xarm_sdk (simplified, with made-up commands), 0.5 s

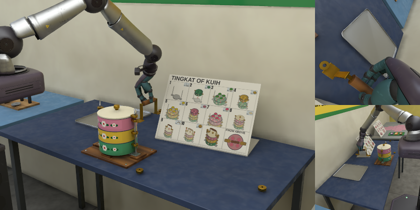R 623 -188 152, 21 -25 -95, 3 97 -25, 17, tips 15 30 124, 24 61 126, 6 62 125, -10 40 59, -21 39 54. Base. Camera -694 -1255 659, 76 58 -30, 61 -79 -1
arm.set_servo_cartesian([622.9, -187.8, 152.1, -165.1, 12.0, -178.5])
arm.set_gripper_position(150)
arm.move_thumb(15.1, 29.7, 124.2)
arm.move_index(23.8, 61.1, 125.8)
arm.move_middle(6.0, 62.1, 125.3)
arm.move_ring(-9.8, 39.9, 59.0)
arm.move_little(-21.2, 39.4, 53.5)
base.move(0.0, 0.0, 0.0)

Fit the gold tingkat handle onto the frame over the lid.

arm.set_servo_cartesian([611.9, -189.5, 319.9, -165.1, 12.0, -182.1])
arm.set_gripper_position(19)
arm.move_thumb(16.3, 46.5, 119.4)
arm.move_index(22.5, 51.7, 122.7)
arm.move_middle(5.9, 54.3, 122.2)
arm.move_ring(-9.8, 41.3, 56.8)
arm.move_little(-21.0, 40.3, 51.8)
base.move(0.0, 0.1, 0.0)
